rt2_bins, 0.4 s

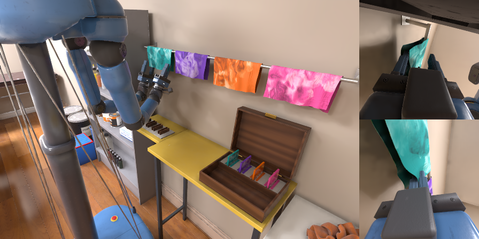R 543 102 435, 52 4 85, -85 -8 52, 6. L 524 285 423, 38 4 93, -92 -8 38, 52. Base. Camera -179 -928 693, 56 70 -44, 79 -62 1

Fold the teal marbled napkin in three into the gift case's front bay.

0 128 128 128 128 128 128 255 129 128 130 128 128 128 113 128 128 128
